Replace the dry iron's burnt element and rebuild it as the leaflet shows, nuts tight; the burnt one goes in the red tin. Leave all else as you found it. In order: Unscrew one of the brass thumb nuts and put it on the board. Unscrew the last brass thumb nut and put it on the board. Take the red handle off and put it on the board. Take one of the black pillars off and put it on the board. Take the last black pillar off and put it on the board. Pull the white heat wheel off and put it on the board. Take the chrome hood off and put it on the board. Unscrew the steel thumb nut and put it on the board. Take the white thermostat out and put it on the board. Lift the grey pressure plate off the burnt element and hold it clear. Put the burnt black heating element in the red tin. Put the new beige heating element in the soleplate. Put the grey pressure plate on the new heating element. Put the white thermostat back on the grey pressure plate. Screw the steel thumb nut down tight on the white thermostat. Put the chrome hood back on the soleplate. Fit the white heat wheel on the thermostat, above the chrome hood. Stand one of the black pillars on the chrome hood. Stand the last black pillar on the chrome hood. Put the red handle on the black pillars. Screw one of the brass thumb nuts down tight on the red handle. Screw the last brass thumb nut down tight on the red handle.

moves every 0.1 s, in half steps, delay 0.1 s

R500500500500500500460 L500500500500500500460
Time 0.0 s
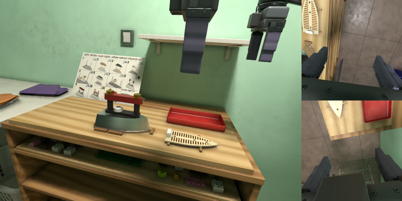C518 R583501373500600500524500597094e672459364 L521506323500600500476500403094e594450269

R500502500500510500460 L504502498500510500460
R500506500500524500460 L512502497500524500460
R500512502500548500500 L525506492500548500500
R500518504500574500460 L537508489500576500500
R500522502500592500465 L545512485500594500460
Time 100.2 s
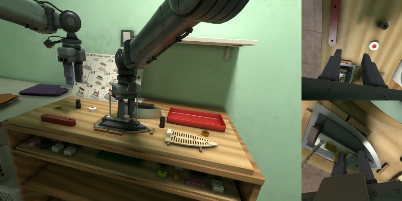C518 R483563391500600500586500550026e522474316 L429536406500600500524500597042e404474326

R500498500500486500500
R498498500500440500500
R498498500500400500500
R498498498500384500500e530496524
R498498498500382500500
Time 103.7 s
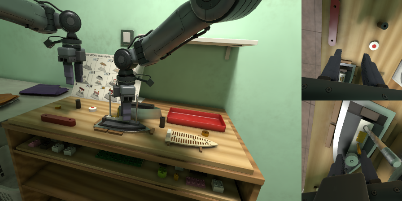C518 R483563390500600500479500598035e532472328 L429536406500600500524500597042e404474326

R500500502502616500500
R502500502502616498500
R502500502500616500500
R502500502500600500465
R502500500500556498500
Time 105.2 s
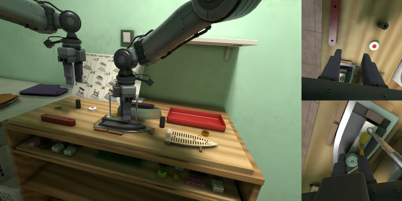C518 R482563390500600500456500590025e533472329 L429536406500600500524500597042e404474326

R502500502500496500500
R500500502500530500500
R498500500500562500500
R498500500500590500500e473514454
R500500502500608500500
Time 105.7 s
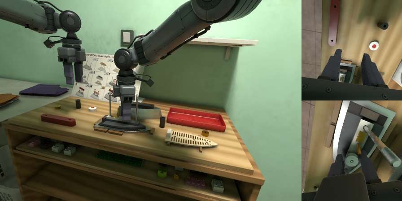C518 R483563390500600500479500598035e533472328 L429536406500600500524500597042e404474326

R500500502500616498500
R502500504500616498500
R502500502502616500500
R502500500502602500465
R500500500500558498500
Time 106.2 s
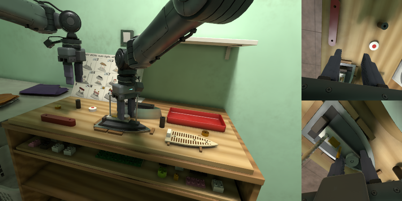C518 R483563391500600500577500563035e523474317 L429536406500600500524500597042e404474326

hold
R502498502500500500500
hold
R500500500500500500500
hold
hold
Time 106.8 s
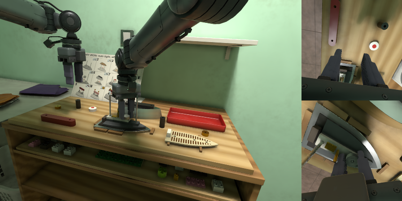C518 R483563391500600500587500550025e521474316 L429536406500600500524500597042e404474326

hold
R500500500500450500500
R498500498500400500500
R498500498500384500500
R498500498500382500500
R500500498500380500500
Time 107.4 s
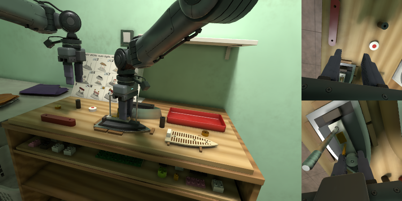C518 R483563390500600500534500594025e526474320 L429536406500600500524500597042e404474326

R500500498500384500500
R502500498500404500500
R502500500500428500510
R502500500500458500500
R500500500500488500500
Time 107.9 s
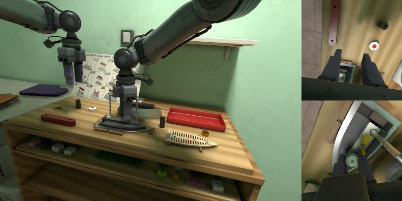C518 R483563390500600500450500586025e534471330 L429536406500600500524500597042e404474326

R500500502500524500500
R500500502500556500500
R498500502500586500500
R500500502500608500500
R500500502500616500500
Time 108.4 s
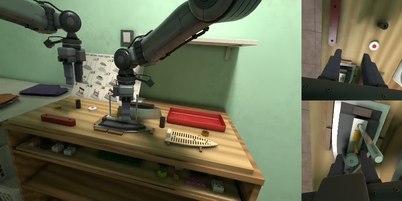C518 R483563390500600499507501600035e530473324 L429536406500600500524500597042e404474326

R500500502502616498500
R502500502500616498500
R502500502500608500465
R502500502500566500500
R500500500502514498500
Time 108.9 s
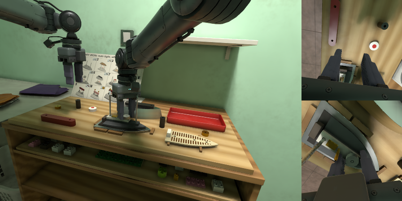C518 R483563391499600499584501554035e522474317 L429536406500600500524500597042e404474326

R500500500502454498500
R500500500500406500500
R500500498498386500500
R498500498500382500500
R500500498500380500500e530492534
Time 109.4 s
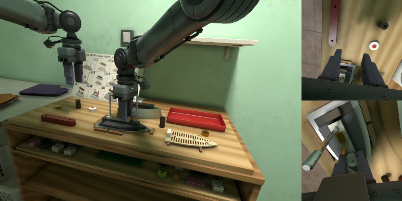C518 R483563390500600500534500594024e527474320 L429536406500600500524500597042e404474326

R500500498500384500500
R500500498500402500500
R502500498500426500511
R502500500500458500500
R500500500500490500500
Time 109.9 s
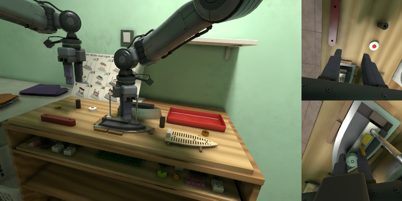C518 R483563390500600500448500585024e535471330 L429536406500600500524500597042e404474326

R500500502500524500500
R500500502500556500500
R498500502500586500500
R498500502500606500500
R500500502500614500500
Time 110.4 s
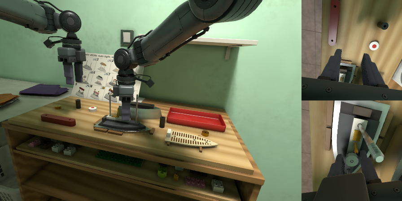C518 R483563390500600500496500600035e531473326 L429536406500600500524500597042e404474326

R500500502500616500500
R502500502500616500500
R502500502500608498465
R502500502500568498500
R500500500502516500500
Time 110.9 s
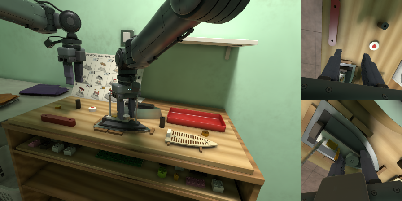C518 R483563391500600499586500551035e521474316 L429536406500600500524500597042e404474326

R500498502502452500500
R498500498500404500500
R498500498500386500500
R498500498500382500500
R500500498500380500500
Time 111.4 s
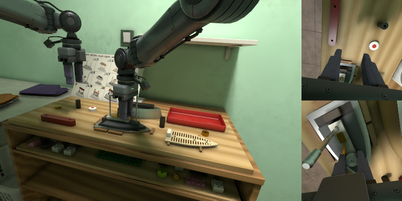C518 R483563390500600500534500594024e527474320 L429536406500600500524500597042e404474326

R500500498500384500500
R500500498500402500500
R502500500500426500511
R502500500500456500500
R500500500502488500500
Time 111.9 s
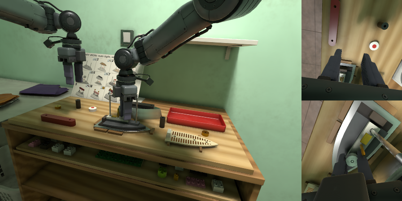C518 R483563390500600500450500586024e534471330 L429536406500600500524500597042e404474326

R500500502502524500500
R500500502500556500500
R498500502500586500500
R498500502500606500500
R500500502500614500500
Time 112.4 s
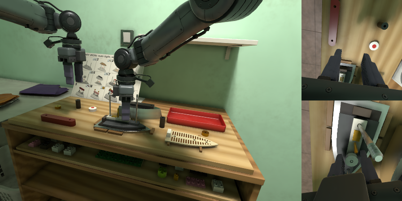C518 R482563390500600500495500600035e532473326 L429536406500600500524500597042e404474326

R502500502500616500500
R502500502500616498500
R502500502500608498465
R502500502500568500500
R500500500500516500500
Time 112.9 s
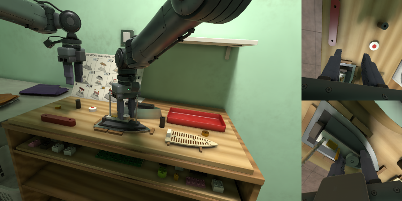C518 R483563391500600500584500554035e523474317 L429536406500600500524500597042e404474326

R500500500502454500500
R500500500500404500500
R498500498500384498500
R500500498502380500500e532494530
R500500498500380500500
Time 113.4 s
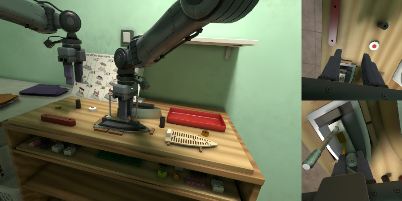C518 R483563390500600500534500594024e527474320 L429536406500600500524500597042e404474326

R500500498500384500500
R502500498500402500500
R502500500500426500511
R502500500500458500500
R502500500502484500500
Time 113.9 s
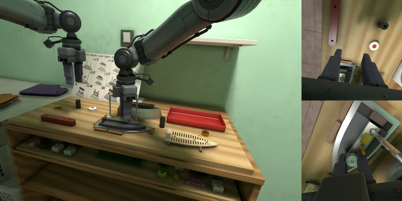C518 R483563390500600500450500587024e534471330 L429536406500600500524500597042e404474326

hold
R500500500500498500500
hold
hold
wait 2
R500500502500528500500
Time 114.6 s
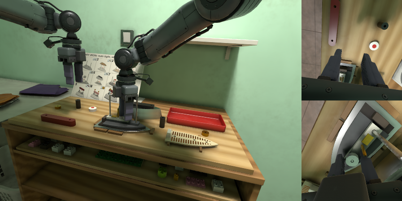C518 R483563390500600500447500585035e535471331 L429536406500600500524500597042e404474326

R500500502500560500500
R498500500500586500500
R498500502500606500500
R500500504500616500500
R502500504500616498500
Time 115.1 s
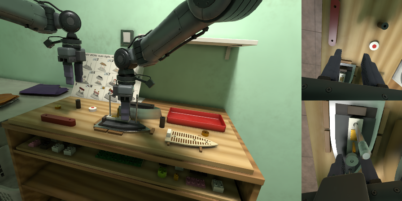C518 R483563390500600500506500600035e530473323 L429536406500600500524500597042e404474326

R502500502500616498500
R502500502500608500465
R502500500500566500500
R500500500502516498500
R500500500502454498500
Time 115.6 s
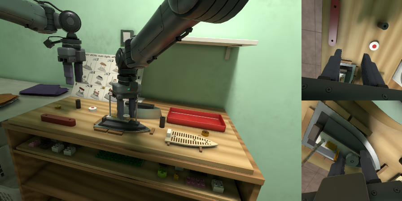C518 R483563391500600499586501552035e521474316 L429536406500600500524500597042e404474326

R498500500500404500500
R500500500498386500500
R498500498500384500500
R500500498500384502500
R502500498500386500500
